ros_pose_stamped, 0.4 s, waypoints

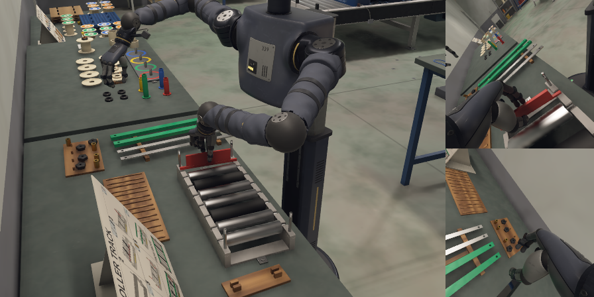R 419 -461 233, 0 0 -100, 97 26 0, 42, tips 15 18 125, 24 75 126, 6 75 126, -10 40 66, -21 39 59. L 315 -19 89, 0 0 -100, 32 95 0, 24, tips 15 -27 125, 23 -66 126, 6 -66 125, -10 -40 66, -21 -40 59. Base. Camera 1006 1072 830, -49 -72 -49, -82 57 -2
right_pose: {position: {x: 0.4188, y: -0.4613, z: 0.2328}, orientation: {x: -0.609, y: -0.793, z: -0.001, w: 0.001}}
right_gripper: {position: 0.0417}
right_thumb: {thumb_x: 0.0151, thumb_y: 0.0181, thumb_z: 0.1250}
right_index: {index_x: 0.0239, index_y: 0.0746, index_z: 0.1255}
right_middle: {middle_x: 0.0064, middle_y: 0.0751, middle_z: 0.1257}
right_ring: {ring_x: -0.0098, ring_y: 0.0399, ring_z: 0.0660}
right_little: {little_x: -0.0214, little_y: 0.0387, little_z: 0.0595}
left_pose: {position: {x: 0.3150, y: -0.0190, z: 0.0893}, orientation: {x: -0.164, y: -0.987, z: 0.002, w: 0.000}}
left_gripper: {position: 0.0237}
left_thumb: {thumb_x: 0.0148, thumb_y: -0.0273, thumb_z: 0.1248}
left_index: {index_x: 0.0235, index_y: -0.0659, index_z: 0.1255}
left_middle: {middle_x: 0.0060, middle_y: -0.0662, middle_z: 0.1254}
left_ring: {ring_x: -0.0099, ring_y: -0.0401, ring_z: 0.0661}
left_little: {little_x: -0.0211, little_y: -0.0396, little_z: 0.0593}
base: {forward: 0.0000, left: 0.0000, turn_left: 0.000}

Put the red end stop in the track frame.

right_pose: {position: {x: 0.4184, y: -0.4611, z: 0.2332}, orientation: {x: -0.609, y: -0.793, z: -0.001, w: 0.000}}
right_gripper: {position: 0.0424}
right_thumb: {thumb_x: 0.0153, thumb_y: 0.0174, thumb_z: 0.1250}
right_middle: {middle_x: 0.0064, middle_y: 0.0758, middle_z: 0.1257}
right_ring: {ring_x: -0.0099, ring_y: 0.0400, ring_z: 0.0656}
right_little: {little_x: -0.0212, little_y: 0.0387, little_z: 0.0595}
left_pose: {position: {x: 0.3153, y: -0.0186, z: 0.0882}, orientation: {x: -0.164, y: -0.986, z: 0.003, w: -0.001}}
left_gripper: {position: 0.0115}
left_thumb: {thumb_x: 0.0148, thumb_y: -0.0343, thumb_z: 0.1248}
left_index: {index_x: 0.0235, index_y: -0.0599, index_z: 0.1256}
left_middle: {middle_x: 0.0060, middle_y: -0.0612, middle_z: 0.1254}
left_ring: {ring_x: -0.0100, ring_y: -0.0402, ring_z: 0.0657}
left_little: {little_x: -0.0208, little_y: -0.0396, little_z: 0.0593}
base: {forward: 0.0005, left: 0.0000, turn_left: 0.000}
